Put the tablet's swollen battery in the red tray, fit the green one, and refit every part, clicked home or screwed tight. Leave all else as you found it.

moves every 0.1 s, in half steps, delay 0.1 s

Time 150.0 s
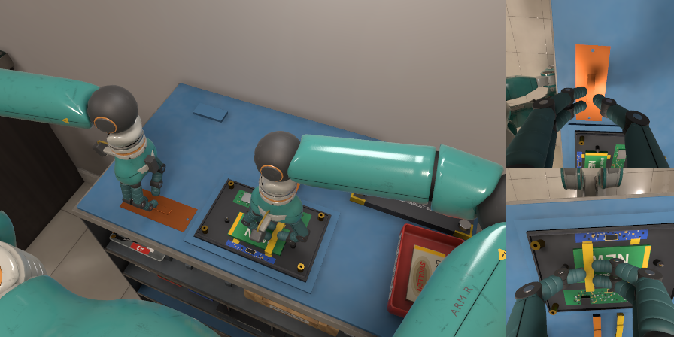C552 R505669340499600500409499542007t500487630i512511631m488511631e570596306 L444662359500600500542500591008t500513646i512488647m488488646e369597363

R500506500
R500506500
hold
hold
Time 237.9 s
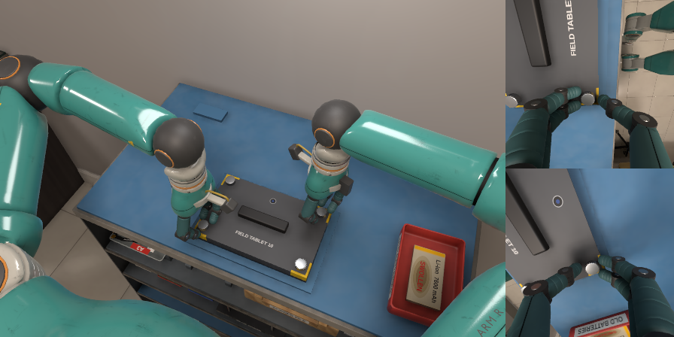C552 R527663350500600500561500579023t500480646i512520647m488520646e579597298 L469664343500600500458500409023t500520645i512480647m488480647e403604377

R504500499500386500500 L502500499499384498500
R502500499500384500500 L503500501499384498500
R503502501500384500500e504512501 L503500501500386500500e503482495
R503500503501386502500 L503500501500386500500
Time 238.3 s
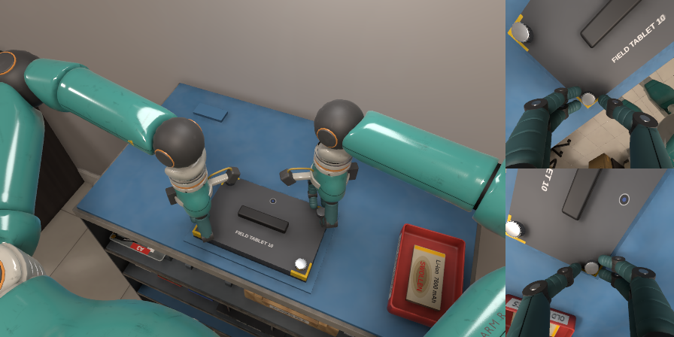C552 R528663350500600500478500597024t500479646i512520647m488520646e580600297 L470664343500600500543500410024t500521645i512480647m488480647e402601376

R503500501501386502500 L503500501499386498500
R503500501500384500500e503510501 L503500503499384498500e499486496
R501500502500384500500 L501500504499384498500
R501500502500386500500 L501500502500386500500e499484496
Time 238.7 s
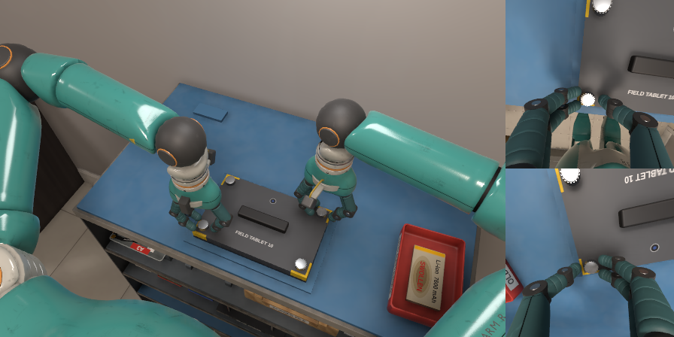C552 R529663350500600500411500545024t500479646i512520647m488520646e581603298 L470664344500600500597500475024t500521645i512480647m488480647e403598375

R501502504501386502500 L499500503500386500500
R499500504501386502500e501508502 L499498503499386498500e498482492
R499500503502384499500 L499500503499384498500
R499498503502384499500 L499500503499384498500
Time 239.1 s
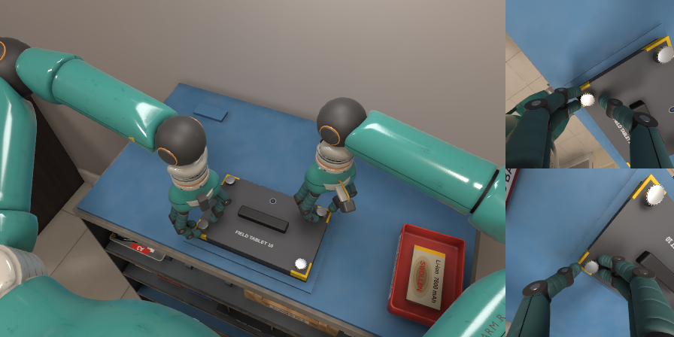C552 R529663351500600500408500461024t500479646i512520647m488520646e581606298 L470664344500600500581500559024t500521645i512480647m488480647e402594374

R498500501500386500500e501508502 L499500503498386501500e498480492
R498500501501386502500 L498500501498386501500
R498500501501386502500t500504500i500495500m500496500 L497498499499386498500t500497501i500505500m500504500
R498500501500386500500t500505500m500495500e497508505 L497500499499386498500t500496501m500505500
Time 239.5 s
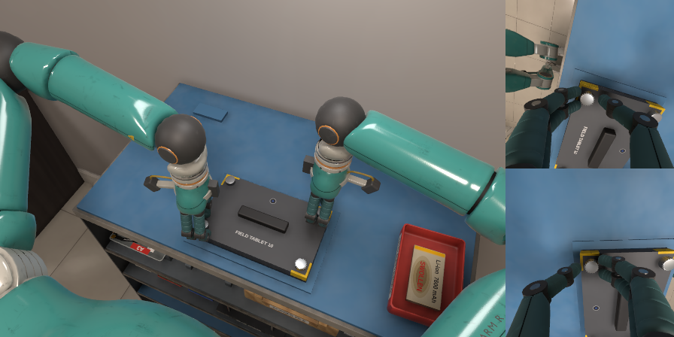C552 R528663351500600500471500404024t500479646i512520647m488520646e581608299 L470664345500600500507500600024t500521645i512480647m488480647e402590373

R496500501502388499500t500505500i500495500 L497500499500388500500t500496500i500506500m500505500
R496500499502404499500t500505500i500494500m500495500 L497500499500404500500t500494500i500506500m500505500
R499502498500426500500t500505500i500499500m500495500 L497500499500428500500t500494500i500506500m500505500e498486494
R500500500500460500500t500505500m500495500 L498500501500460500500t500495500i500500499m500505500
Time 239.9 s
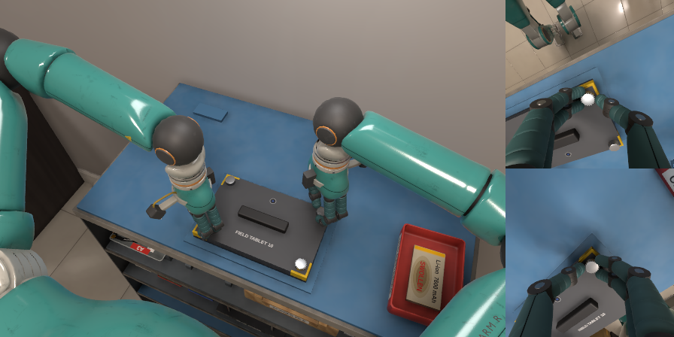C552 R527663351500600500546500411013t500485646i512516647m488515647e581610300 L469664344500600500436500576013t500516646i512486647m488485647e402588372

R501500502500492500500t500503499i500496499m500498500 L501500502500490500500t500497499i500503499m500503499
R501502502500528500500t500507497i500491497m500495498e501494497 L501500502500528500500t500492496i500508497m500508497
R503502501500558500500t500511495i500488496m500492496 L501500502500560500500t500489494i500511496m500510495
R503500501500586500500i500490496m500491496 L503500501500586500500m500509496
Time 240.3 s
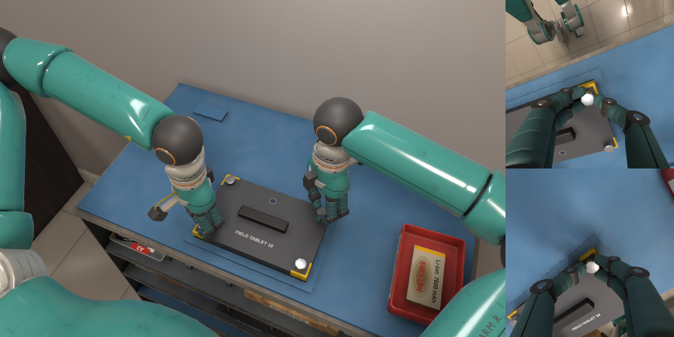C552 R528663351500600500542500409010t500487646i512514647m488514647e581610300 L469664344500600500439500579010t500514646i512487647m488486647e401587371

R503500501500606500500t500510495e499488498 L503500501500604500500t500489495i500511496m500510496e501510504
R503500501500612500500t500511495 L503500501501612502500
R502500499500614500500t500512494i500489496m500490496 L503500501501614502500t500488495
R502500499498614501500t500514493i500488495m500489495e499488496 L504500501500614500500t500486495i500512496m500511496e504514505
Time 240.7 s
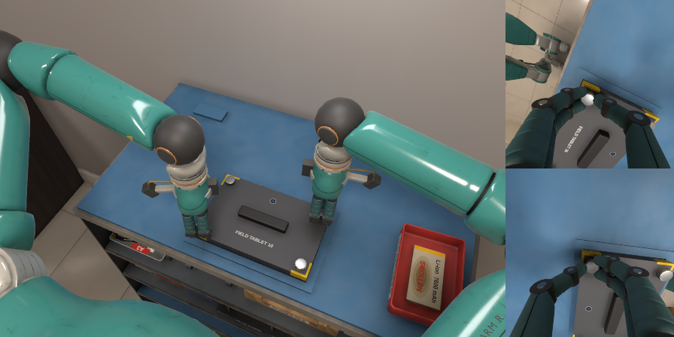C552 R528663351500600501465501406009t500487645i512514647m488513646e581608299 L470664345500600500513500599009t500513645i512488646m488487646e402590373

R501500497498614501500m500488495 L504500499502616499500t500485493i500513495m500512495
R501500497499616498500 L502500499502616499500t500485493m500513495
R499500498499616498500m500489496e501488496 L502500499501614502500
R499500498500616500500 L501500497501614502500i500514494
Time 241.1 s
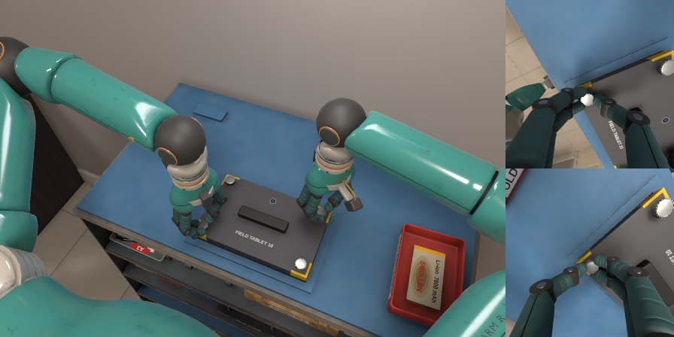C552 R529664351500600500406500467008t500487645i512513646m488513646e581606298 L470664344500600500585500553008t500513645i512488647m488487646e402594374

R499500498500614500500e499486496 L501500497500616500500e501510504
R497500499498614501500 L499500498500616500500t500487494i500513495m500512495
R497500499500616500500 L499500498500614500500t500485493i500514495m500513495
R497500499500616500500e497482497 L499500498500614500500
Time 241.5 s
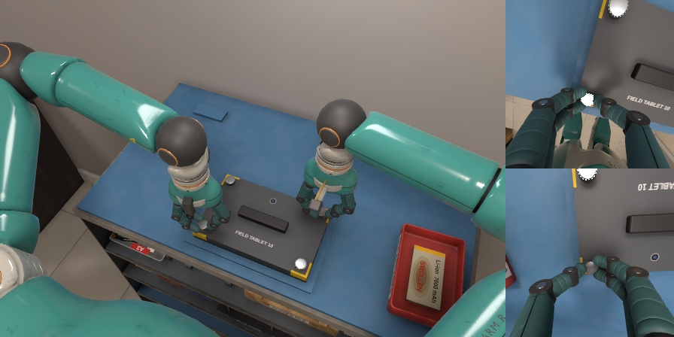C552 R529664350500600500414500551008t500487645i512513646m488512646e581603298 L470664344500600500595500469008t500513645i512488647m488487646e403597375

R497500499500614500500 L497500499500616500500
R496500499499614498500 L497500499500616500500t500487494i500511495m500511495e499510503
R496500499497616499500 L497500499501616502500t500488495i500510496m500510496
R496500499500614500500 L496500499503614501500t500487494i500511495m500511496
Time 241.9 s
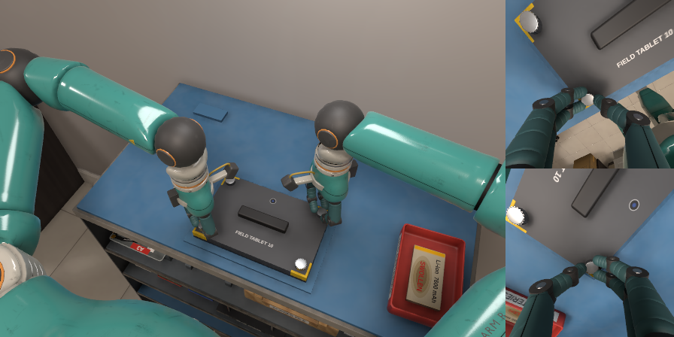C552 R528664350501600500484500599008t500487645i512513646m488512646e580600297 L470664343500600500537500407008t500513645i512488647m488487646e403600376

R496500501500614500500e494484500 L496500499500614500500t500485494i500512495m500512496
R494500502500616500500 L496500501500614500500t500486494i500511495m500511496e496512501
R494500502500616500500 L496500501501616502500t500485493i500513495m500512495
R497500503500614500500 L496500501501616502500t500484493m500512495
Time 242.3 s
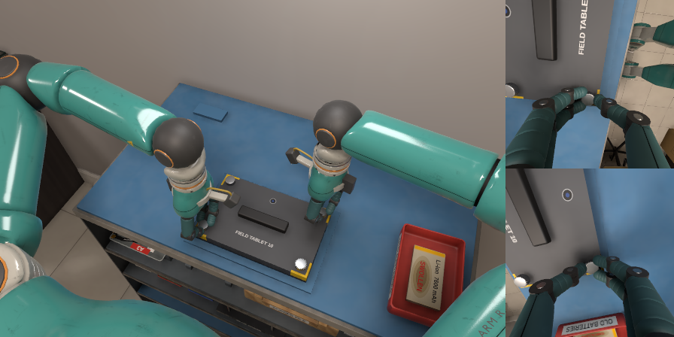C552 R528664350500600500566500575008t500487645i512513646m488513646e579597297 L470664343500600500453500412008t500513645i512488647m488487647e402604377

R497500503500614500500 L497500503501616502500e497512503
R497500503499614498500 L497500503500614500500
R497500503500612500500e492482501 L497500505501612502500i500513494
R499500503500596500500 L499500504501596502500
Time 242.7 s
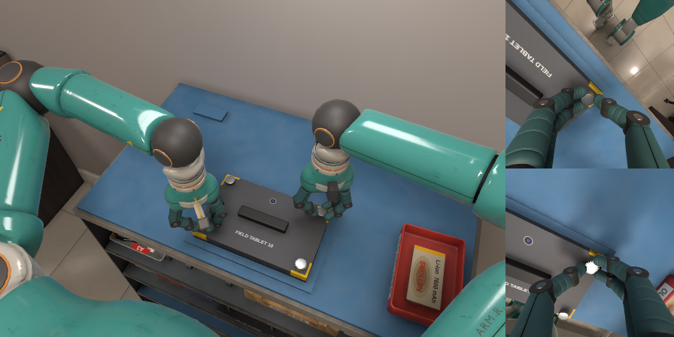C552 R527664351500600500600500498008t500487645i512513646m488513646e578595297 L469664344500600500402500480008t500513645i512488647m488487647e402607378

R499500503500574500500 L499500503501572502500
R499500503498542501500 L499500503500540500500
L499500503500514500500t500486494i500512495m500511495
Lt500485493i500513495m500513495
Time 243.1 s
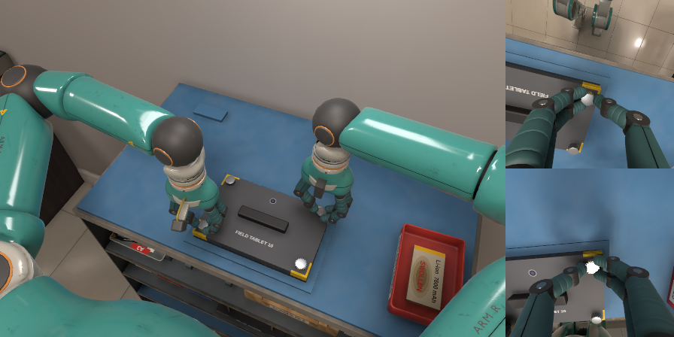C552 R527664351500600500589500454008t500488645i512513646m488513646e577593297 L469664344500600500403500525008t500513645i512488647m488487647e402610378

hold
Rt500511495i500492497m500491496 Lt500488495i500510496m500510496
Rt500504499i500497499m500497499 Lt500496499i500504499m500503499
R498500501500494500500t500499500i500501500m500501500 L499500503500494500500t500501500i500499500m500499500e499490498
R498500501500470500500t500498500i500502500m500502500 L498500501500470500500t500502500i500498500m500498500
R499500498500440500500t500496500i500503500m500503500 L500500500500440500500t500503500i500497500m500497500
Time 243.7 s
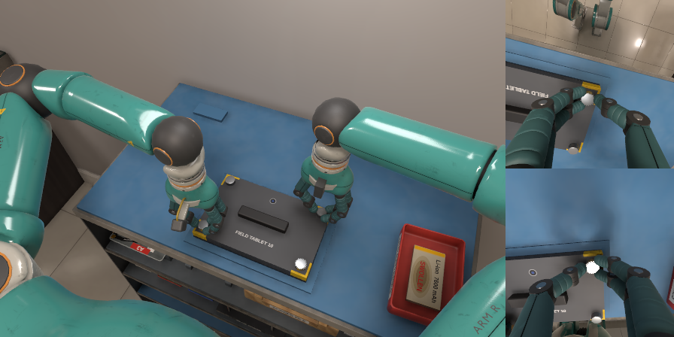C552 R527663351500600500591500458011t500486645i512515647m488515646e577593298 L469664344500600500402500521011t500514646i512486647m488485647e402609378

R499500498503414501500t500496500i500503500m500504500e504508499 L500500500500412500500t500504500i500496500m500497500
R499500498501396502500t500495500i500504500m500505500 L499500498499394498500t500506500i500494500m500495500
R501500497500388500500t500496500i500503500m500504500 L501500497499386498500i500494499m500496500e499482496
R501500497500386500500t500497500 L501500497500386500500i500497500
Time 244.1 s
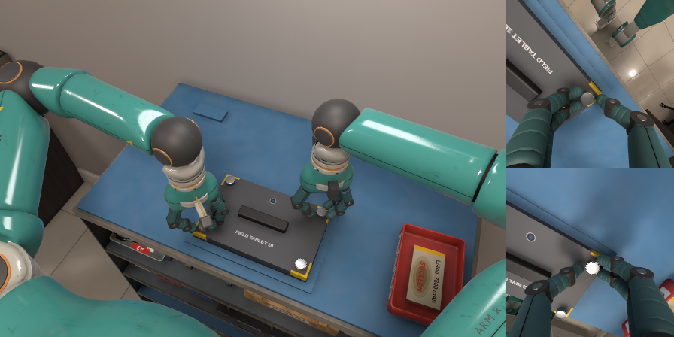C552 R527664351500600500597500526020t500482645i512519647m488519646e578595298 L469664344500600500412500453020t500519646i512481647m488481647e402607378

R503500497501386502500m500501500 L503500497500386500500i500499500
R503502497501384502500e506514498 L503502497499386498500i500501500e501482496
R504500499500384500500 L504500499499386498500
R502498499500384500500 L502500499499384498500
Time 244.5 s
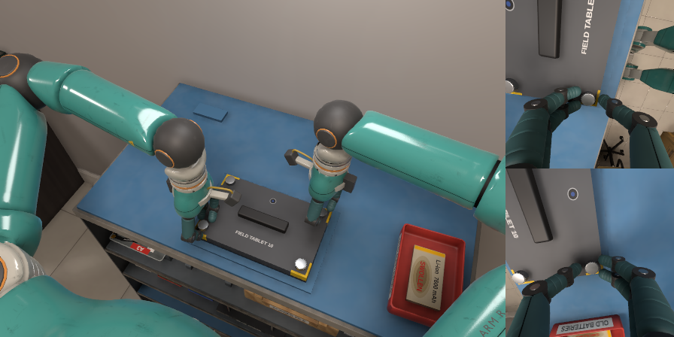C552 R528664350500600500542500591024t500480645i512520647m488521647e579598297 L470664343500600500479500402024t500521646i512480647m488480647e402603377

R503500501501386502500e504510499 L503500501499386498500e501484496
R504502501501386502500 L503500501500386500500
R503498501502386499500 L503500501500386500500
R503500501502386499500e503510501 L503500501499386498500e501486496
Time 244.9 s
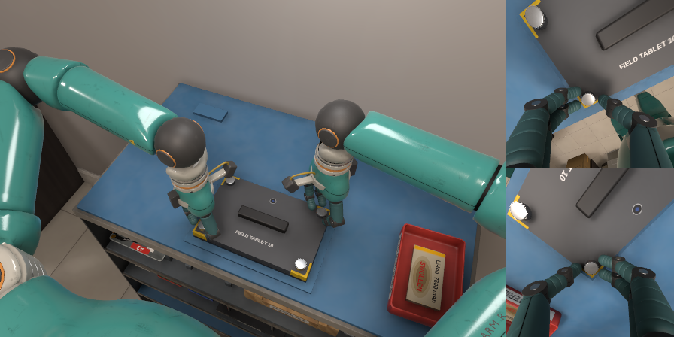C552 R528663350500600500457500590024t500480645i512520647m488521647e580601297 L470664343500600500562500421024t500521645i512480647m488480647e403600376

R501502502500386500500 L501500504499384498500
R501500504500386500500 L501500504499384498500e498484494
R501500504500386500500 L501500502500386500500
R501500502500384500500e501506502 L501500502500386500500
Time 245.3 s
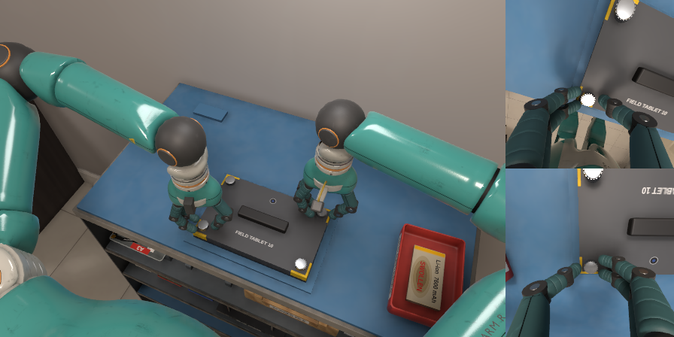C552 R529664351500600500403500525024t500480645i512520647m488521647e581604298 L470664344500600500600500497024t500521645i512480647m488480647e403597375

R501500502501384502500 L499500503499386498500
R499500503501386502500 L499500503499386498500e496482493
R499502503500386500500 L499500503499386498500
R499500503500386500500e497508505 L499498503500384500500
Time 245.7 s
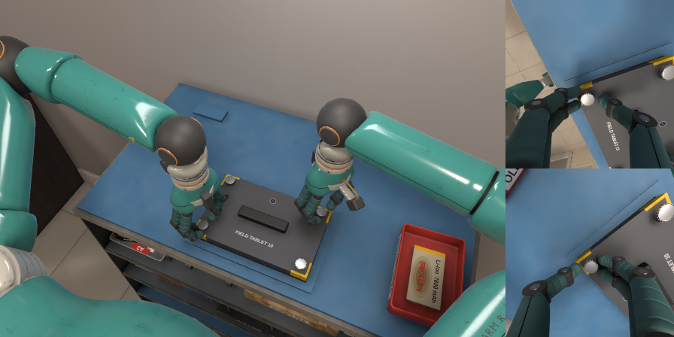C552 R528664351500600500419500442024t500480645i512520647m488521647e581606298 L470664345500600500567500574024t500521645i512480647m488480647e402593374

R497498503502384499500 L496500501498384501500
R498500501502384499500t500503501i500495500m500496500 L497500499499386498500t500496500i500504500m500505500e498482492
R497500499500386500500t500504501m500495500 L497500499499386498500t500495500i500505500m500506500
R497500499501390502500t500504500i500495500m500495500e499506503 L497500499499388498500t500495500i500505500
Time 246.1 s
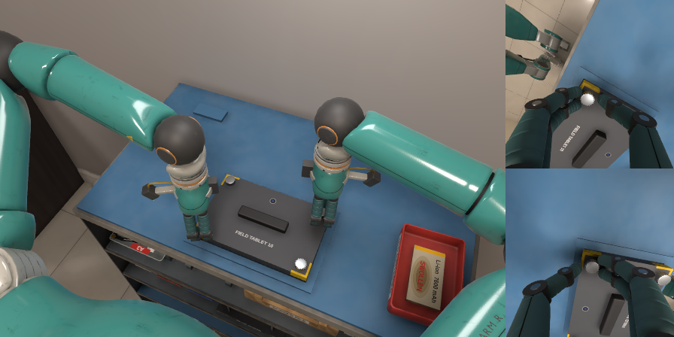C552 R528664351500600500493500400021t500481646i512519647m488519647e581609299 L470664345500600500485500599020t500519645i512482647m488481647e402590373

R498500501501404502500t500506500i500494500m500495500 L497500499500404500500t500495500i500505500m500506500
R498500501500426500500t500506500i500494500m500495500 L498500501500428500500t500495500i500505500m500506500
R498500501500458500500t500505500i500499500m500499500 L500500500500460500500t500495500i500500499m500501499e499490496
R500500500500492500500t500503498i500496498m500498499 L500500500500492500500t500497499i500503499m500504498
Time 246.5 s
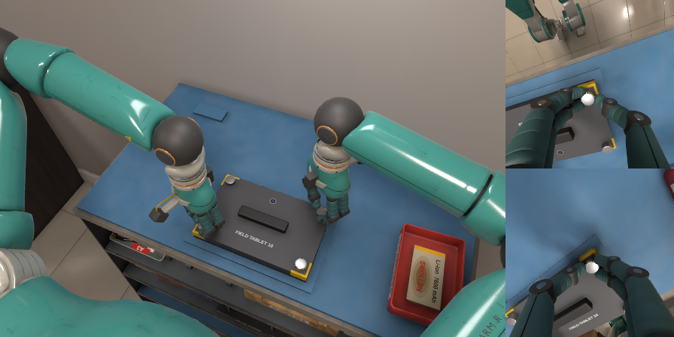C552 R527663351500600500554500416011t500486646i512515648m488514647e581610300 L469664344500600500429500570011t500515646i512486647m488486648e402587372

R500502500500528500500t500508496i500491496m500493497 L501500502500526500500t500491496i500507497m500509496
R501502502500558500500t500514493i500486494m500488495e499488498 L501500502500558500500t500486492i500512495m500514494
R503500501500586500500t500515493i500486495m500487495 L503500501500586500500t500485493i500513495
R503500501499606498500 L503500501501604502500t500490496i500510497m500510497
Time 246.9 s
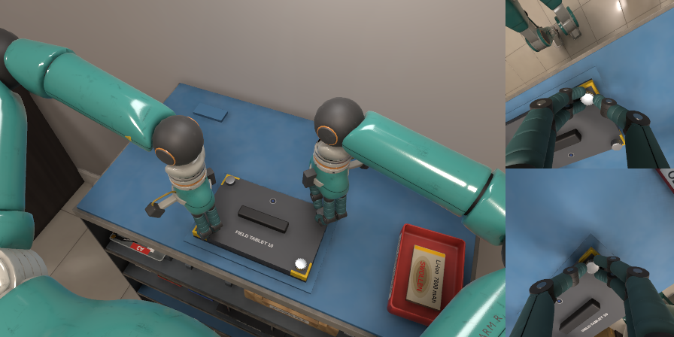C552 R528664351500600500528500404009t500488645i512513646m488514646e581610300 L469664345500600500452500587009t500513645i512486646m488487646e401588372

R502500499499614498500 L503500501501614502500t500490496m500509497e502512506
R502498499500614500500 L503500501500616500500
R502500499500614500500e501488497 L502500499500614500500t500488495i500511496m500510496
R502500499500614500500 L502500499503614501500t500486494i500512496m500512496
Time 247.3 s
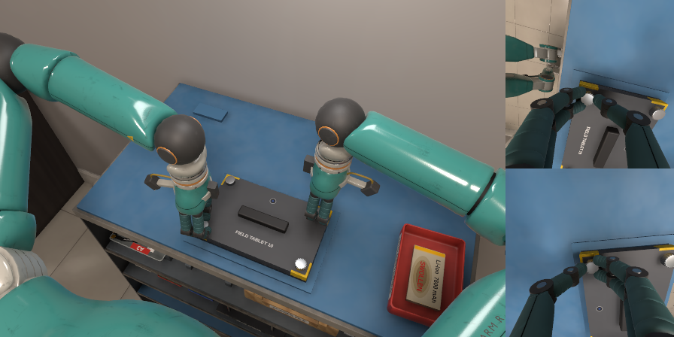C552 R528664351500600500446500416008t500488645i512513647m488513646e581608299 L470664345500600500534500594009t500513645i512487647m488487647e402591373

R501500497500616500500e498484494 L502500499503616501500t500488495i500510496m500510496
R499500498498616501500 L501500497501616502500t500489495e502516506
R499500498497616499500 L501500497500616500500t500487495i500511496m500511496
R499500498500614500500 L499500498500614500500t500489495i500510496m500509496
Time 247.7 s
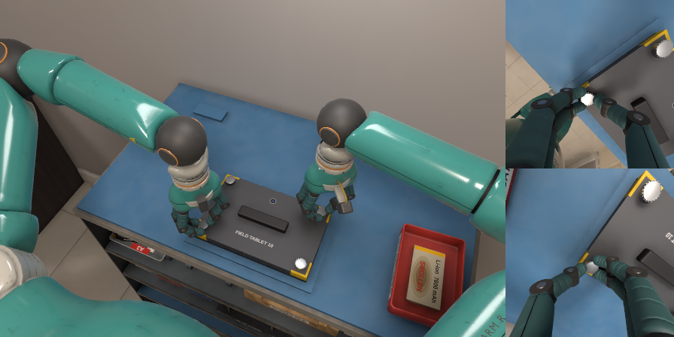C552 R529664351500600500401500488008t500487645i512513647m488513646e581605298 L470664344500600500594500533009t500513645i512487647m488487647e403595375

R497500497500614500500 L499500498500614500500t500487494i500511496m500511496e501514504
R497500499500616500500 L499500498501614502500t500488495i500509497m500509497
R497500499499616498500e496486499 L499500498501614502500e501508504
R497500499499614498500 L497500499500616500500t500489496
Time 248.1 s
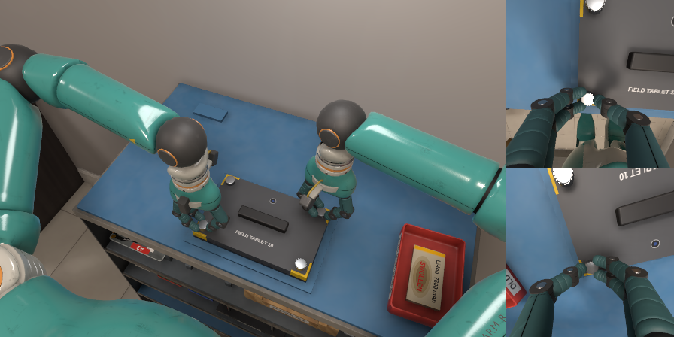C552 R529664350500600500427500569008t500487645i512512647m488513646e581603297 L470664344500600500586500450009t500513645i512487647m488487647e403598376

R496500499500614500500 L497500499500616500500
R496500499500614500500e496484499 L497500499500614500500t500488494i500511495m500510496e499512503
R496500499498616501500 L497500499500616500500t500486493m500511495
R496500501500616500500 L496500501500616500500t500484493i500513495m500512495
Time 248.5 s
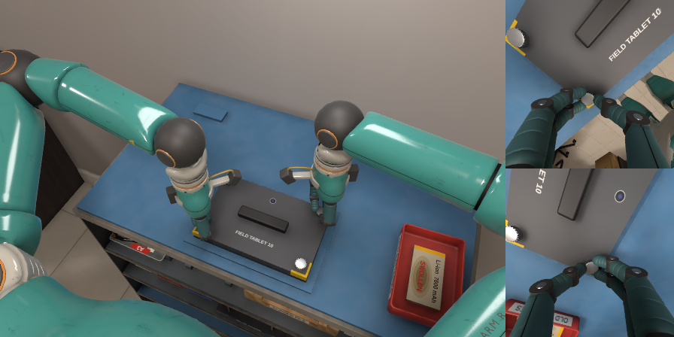C552 R528664350500600500506500600008t500487645i512512647m488513646e580600297 L470664343500600500516500401009t500513645i512487647m488488647e403601376

R496500501500614500500e494484500 L496500501501614502500t500486494i500511496m500511496e499514504
R496500501500614500500 L496500501503614501500t500485493i500512495m500512495
R497500503500616500500 L497500503500616500500
R497500503497616499500e492486502 L497500503501616502500i500513495e499512503
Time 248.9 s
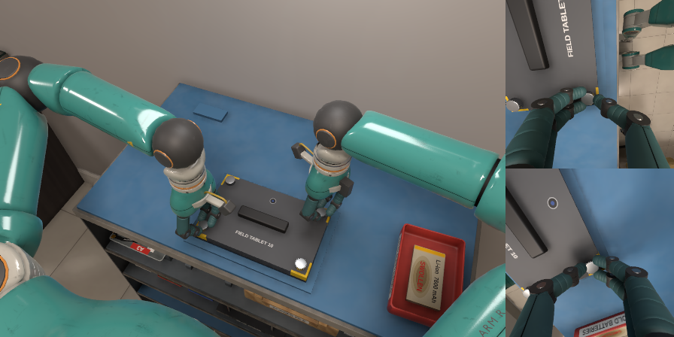C552 R528664350500600501581500559008t500487645i512512647m488513646e579597297 L469664343500600500434500424008t500513645i512487647m488488647e402604377

R497500503497614499500 L499500503501614502500
R497500503500612500500 L499500503501612502500
R499500503500594500500e495484497 L499500503500594500500e499510503
R499500503500572500500 L499500503500572500500
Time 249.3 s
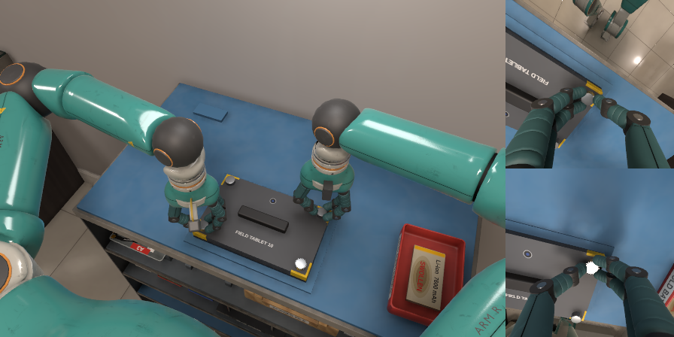C552 R527664351500600500598500479008t500487645i512513647m488513646e578594298 L469664344500600500400500499008t500513645i512487646m488488646e402608378

R498500501500542500500 L499500503500542500500t500489495i500509496m500508497
R498500501500514500500 Li500510496
Li500509496
hold
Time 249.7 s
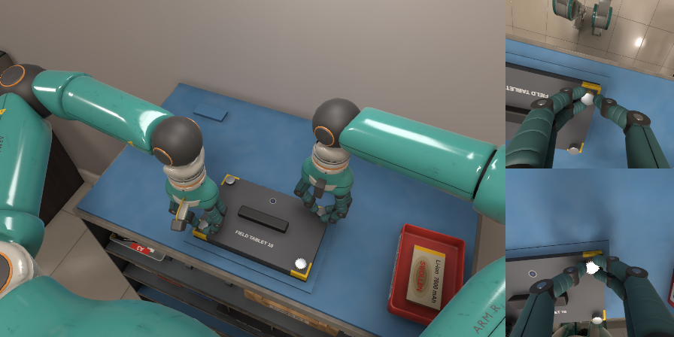C552 R527664351500600500589500454008t500488645i512513647m488513646e577592297 L469664344500600500403500525008t500513645i512487646m488488647e402609378

Rt500513495i500490496m500491497 Lt500490496m500508497
Rt500505498i500496499m500496499 Lt500496499i500504499m500503499
R498500501500496500500t500499500i500501500m500501500 L498500501500498500500t500501500i500499500m500499500
R497500499500474500500t500498500i500501500m500502500 L500500500500476500500t500502500i500498500m500498500
R499500498500446500500t500497500i500502500m500502500 L499500498500448500500t500503500i500497500m500497500
R499502498501420502500t500496500i500503500m500503500 L499500498500420500500t500504500i500496500m500497500e501488497
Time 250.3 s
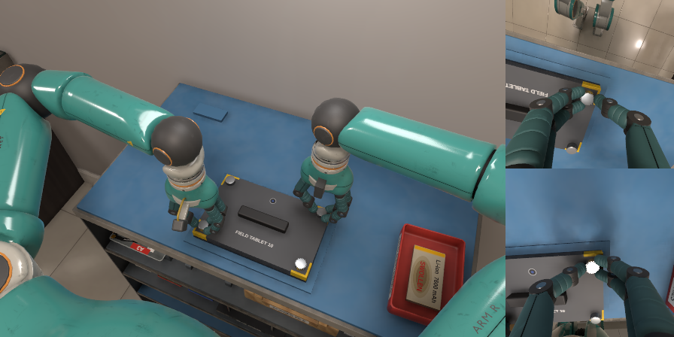C552 R527663351500600500592500461012t500486645i512515647m488515647e577592298 L469664344500600500401500517012t500515645i512485647m488486647e402609378

R499502498501398502500t500494500i500505499m500505500 L499500498500398500500t500505500i500495500m500494500
R501500497500388500500m500506499e506512500 L501500497499388498500e498484494
R501500497500386500500i500504499 L503502497499386498500t500503500i500498500m500497500
R501500497501386502500t500498500i500501500m500501500 L501500497499386498500e501482496
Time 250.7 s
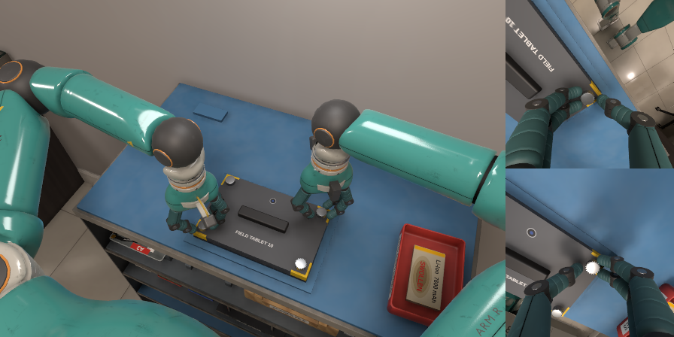C552 R527664350500600500595500532022t500481645i512520647m488519647e578596298 L469664344500600500415500448022t500519645i512480647m488481647e402606378

R504500499501386502500e506512498 L503500497499386498500
R504500499500384500500i500499500 L502500499500386500500
R502500499500386500500m500499500 L503500501497386499500
R502500499500386500500e504510499 L504500501499384498500e501484497
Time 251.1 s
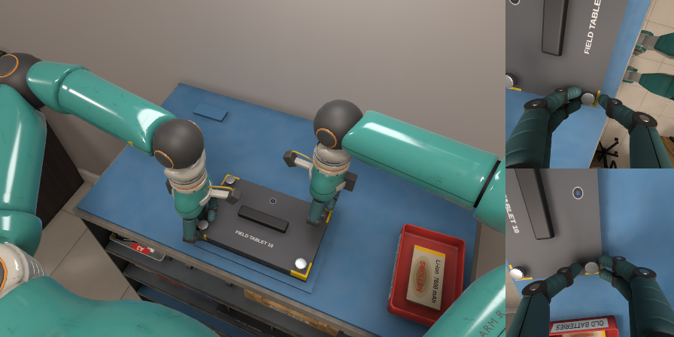C552 R528664350500600500536500593025t500479645i512521647m488521646e579599297 L470664343500600500485500401024t500521645i512480647m488480647e403603377

R504500501500386500500 L503500501500384500500
R503500501501384502500 L503500501499384498500
R503502501501384502500e504512501 L503500501499386498500e498482494
R503500503500384500500 L501500502500386500500
